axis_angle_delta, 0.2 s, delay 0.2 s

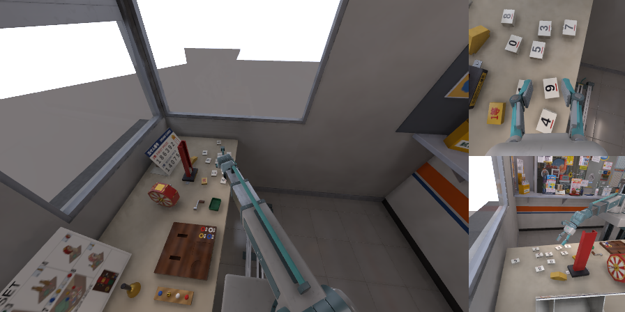R 754 335 836, 60 20 -78, 29 -96 -2, 53. Camera 38 179 1597, 73 8 -68, 11 -99 0

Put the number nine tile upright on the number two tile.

position: 0.3 -0.6 -1.1; rotation: -0.82 0.57 0.11 2.3
